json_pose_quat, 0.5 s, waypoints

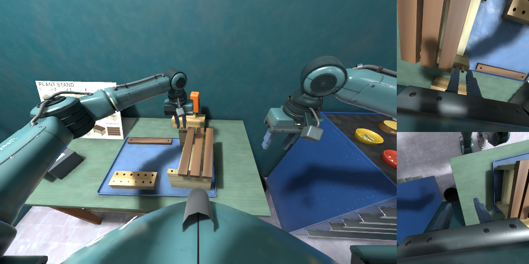R 368 -236 245, 0 1 -100, 2 100 1, 50. L 547 74 164, 1 -1 -100, 3 100 -1, 16. Base. Head 0 45. Camera 110 0 559, 71 0 -71, 0 -100 0
{"right": {"position": [0.368, -0.236, 0.245], "rotation": [0.001, 0.008, 1.000, 0.004], "gripper": 0.050}, "left": {"position": [0.547, 0.074, 0.164], "rotation": [0.003, 0.014, 1.000, -0.004], "gripper": 0.016}, "base": [0.000, 0.000, 0.000], "head": [-0.001, 0.787]}

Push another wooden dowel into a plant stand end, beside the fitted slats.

{"right": {"position": [0.367, -0.236, 0.245]}, "left": {"position": [0.547, 0.074, 0.166], "rotation": [0.003, 0.013, 1.000, -0.003], "gripper": 0.000}}
